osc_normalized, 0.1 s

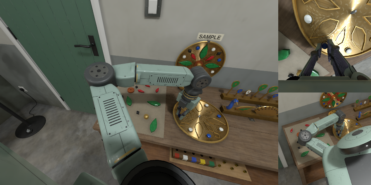R 627 -41 816, 0 0 -100, -47 -88 0, 17. Base. Camera 231 33 1305, 65 29 -70, 41 -91 0

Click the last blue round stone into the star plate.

[0.002, 0.001, -0.011, 0.000, 0.000, 0.000, 0.86, 0.000, 0.000, 0.000]
